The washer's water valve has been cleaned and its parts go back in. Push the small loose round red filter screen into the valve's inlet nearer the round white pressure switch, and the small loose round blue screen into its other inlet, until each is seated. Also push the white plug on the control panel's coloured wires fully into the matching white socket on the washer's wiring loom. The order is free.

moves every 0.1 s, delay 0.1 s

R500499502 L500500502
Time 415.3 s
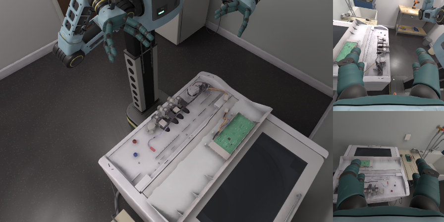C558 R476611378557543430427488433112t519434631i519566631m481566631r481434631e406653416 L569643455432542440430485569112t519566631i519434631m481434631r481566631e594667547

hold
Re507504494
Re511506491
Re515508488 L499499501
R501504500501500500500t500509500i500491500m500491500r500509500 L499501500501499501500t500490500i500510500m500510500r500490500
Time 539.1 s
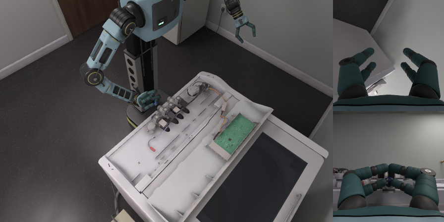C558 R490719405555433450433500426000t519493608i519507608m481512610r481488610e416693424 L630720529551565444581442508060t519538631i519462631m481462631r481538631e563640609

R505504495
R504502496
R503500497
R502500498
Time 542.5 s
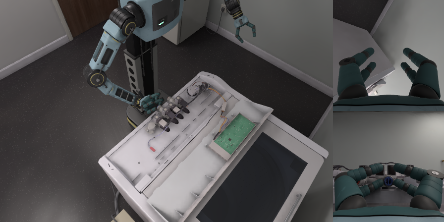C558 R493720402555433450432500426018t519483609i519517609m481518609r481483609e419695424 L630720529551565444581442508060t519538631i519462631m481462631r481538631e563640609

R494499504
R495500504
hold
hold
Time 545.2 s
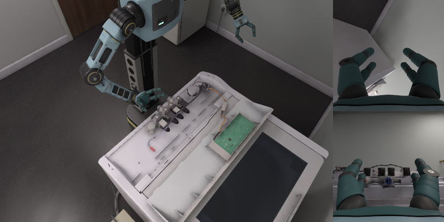C558 R487720408555434449432500426099t519443632i519558632m481558632r481442632e415693425 L630720529551565444581442508060t519538631i519462631m481462631r481538631e563640609

R499500500502500503500t500511499i500490499m500490499r500509499
R499500501503500503500t500512500i500489500m500489500r500510499
R499500501503500503500t500513500i500488500m500488500r500510499
R499500501503500504500t500513500i500488500m500488500r500511500
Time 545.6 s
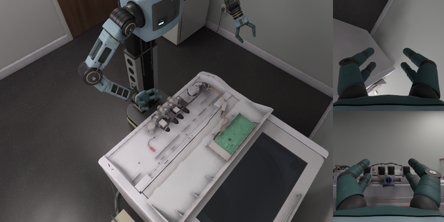C558 R487720408557437447432500426077t519455631i519548631m481547631r481451631e415692424 L630720529552565444581442508060t519538631i519462631m481462631r481538631e563640609

R499500500503500504500t500512500i500489500m500488500r500512500
R499499500504500505500t500512500i500488500m500488500r500512500
R499499500505500505500t500512500i500488500m500488500r500512500
R499499501505500505500t500512500i500488500m500488500r500512500
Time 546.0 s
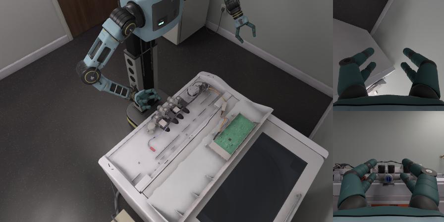C558 R487720408560442445432500426048t519470631i519534631m481534631r481464631e413690424 L630720529552565444581442508060t519538631i519462631m481462631r481538631e563640609

R499500501505500505500t500512500i500488500m500488500r500512500
R499500501505500505500t500510500i500487500m500488500r500512500
R499500500505500505500t500505500i500488500m500489500r500512500
R499499500505500505500t500503500i500494500m500494500r500505500
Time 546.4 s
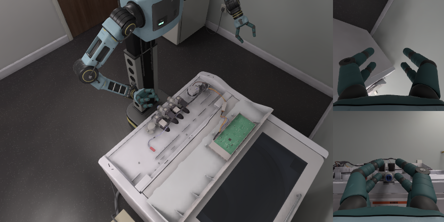C558 R487720408563449442432500426020t519484631i519520631m481520631r481478631e411687423 L630720529552565444581442508060t519538631i519462631m481462631r481538631e563640609

R499499500504500505500i500496500m500496500r500506500
R499499500504500506500t500503499i500495498m500495498r500505498
R499499500504500506500t500509497i500486495m500487495r500513495
R499499501505500506500t500500501i500499500m500499500r500502500
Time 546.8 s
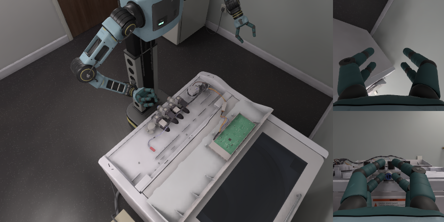C558 R487720408566457439432500426007t519489630i519511630m481511630r481487630e410683421 L630720529552565444581442508060t519538631i519462631m481462631r481538631e563640609

R499500501505500505500t500497501i500503501m500503501
R499500501505500505500
R499500500505500505500t500498500
R499499500504500505500
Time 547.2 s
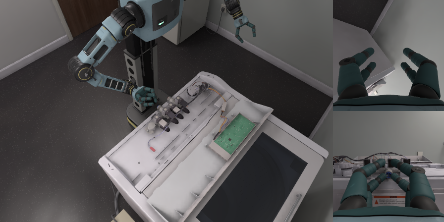C558 R487720408569464437432500426012t519486631i519513631m481513631r481487631e408680420 L630720529552565444581442508060t519538631i519462631m481462631r481538631e563640609

R500499500504500504500
R500499500504500504500
R500500500504500504500
R501500498
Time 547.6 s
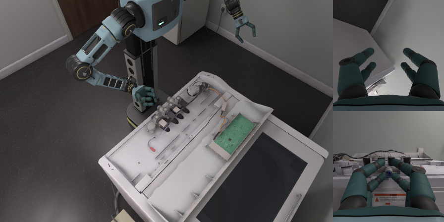C558 R487720408570470435432500427012t519486631i519514631m481514631r481487631e408678419 L630720529552565444581442508060t519538631i519462631m481462631r481538631e563640609

R503500497502500503500
R505499495
R506499494
R506499494
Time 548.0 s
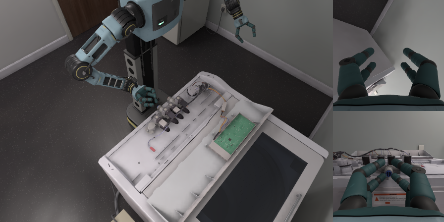C558 R488720407571474434432500427012t519486631i519514631m481514631r481487631e408676418 L630720529552565444581442508060t519538631i519462631m481462631r481538631e563640609

R505500495
hold
hold
hold
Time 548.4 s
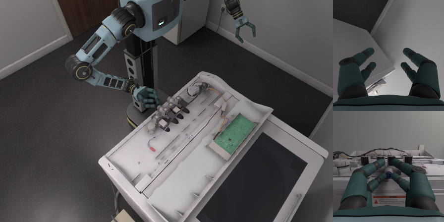C558 R490720405571474434432500427012t519486631i519514631m481514631r481487631e408676417 L630720529551565444581442508060t519538631i519462631m481462631r481538631e563640609

Rt500504500i500496500m500496500r500504500
hold
Rt500504500i500496500r500505500
Rt500505500i500496500m500496500r500505500
Ri500496500m500496500r500505500
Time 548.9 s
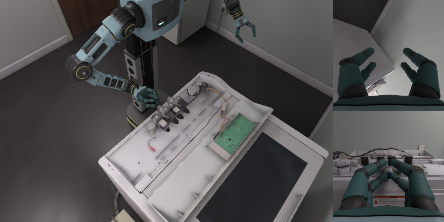C558 R490720405571474434432500427005t519490631i519510631m481511631r481490631e408676417 L630720529552565444581442508060t519538631i519462631m481462631r481538631e563640609

Rt500505500i500496500m500496500r500504500
Ri500496500m500496500r500503500
Rt500502499i500496499m500497499r500504499
Rt500504498i500494497m500494498r500507497
Ri500494497
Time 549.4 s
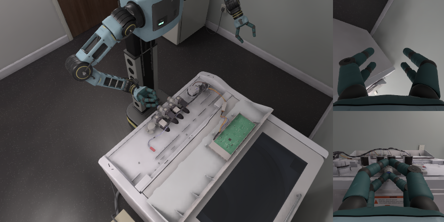C558 R490720405571474434432500427000t519494631i519507631m481507631r481495631e408676417 L630720529552565444581442508060t519538631i519462631m481462631r481538631e563640609

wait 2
R501500499
R503500498
R504500497t500503499i500495498m500495498r500505498
R504500497
R503500497
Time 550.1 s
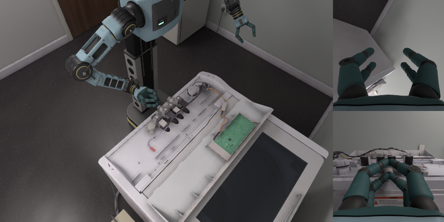C558 R491720405571474434432500427000t519494631i519507631m481507631r481495631e408676417 L630720529552565444581442508060t519538631i519462631m481462631r481538631e563640609

R503500497m500496498
hold
Ri500496498
hold
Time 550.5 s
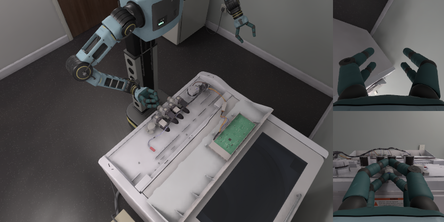C558 R491720404571474434432500427000t519494631i519507631m481507631r481495631e409677417 L629720529552565444581442508060t519538631i519462631m481462631r481538631e563640609

Rr500504498
Rt500502499
hold
R502500497m500496498
R503500497
R503500496
hold
R503500496i500496498
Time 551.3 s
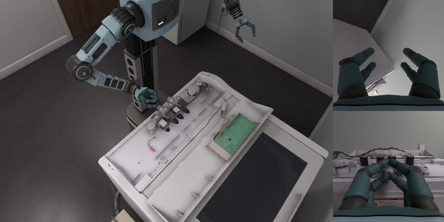C558 R492720404571474434432500427000t519494631i519507631m481508630r481495631e409677417 L629720529552565444581442508060t519538631i519462631m481462631r481538631e563640609

hold
Rr500503498
Rm500497498
Rm500497499
R504500496m500497499
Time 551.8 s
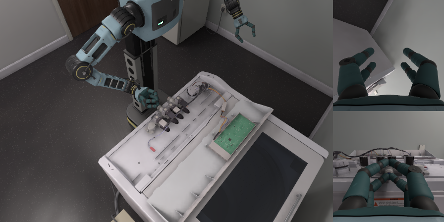C558 R492720404571474434432500427000t519494631i519507631m481507630r481495630e409677417 L629720529552564444581442508060t519538631i519462631m481462631r481538631e563640609

R505500495
hold
hold
hold
